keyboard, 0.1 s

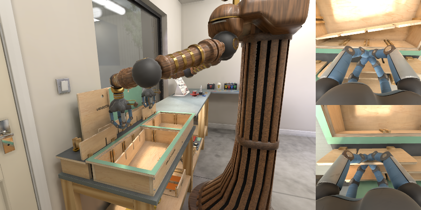R -93 366 1562, 0 100 0, -92 0 -39, 8, tips 0 -14 175, 11 -3 175, -2 14 175, -13 3 175. L -228 353 1001, 4 100 1, 41 -1 -91, 2, tips 0 12 171, 9 1 170, 0 -9 170, -9 1 170. Base. Camera 452, -1 22 98, 100 3 0

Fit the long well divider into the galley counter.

R> x8 L> a16 r9 w20 z8 thumb 0 -9 -5 index -13 0 -7 middle 0 14 -6 ring 14 -1 -7
